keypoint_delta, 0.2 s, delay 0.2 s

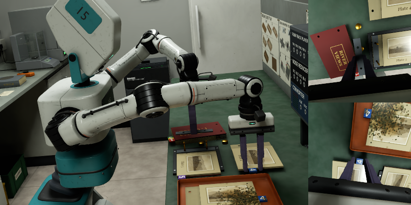R 243 579 1117, 0 100 0, -100 0 6, 34. L 88 546 1396, 0 100 0, -5 0 -100, 23. Camera 608, -3 29 96, 99 11 0

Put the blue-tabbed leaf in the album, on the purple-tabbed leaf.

R500506501465501501533501497 L500500500501500523499500477
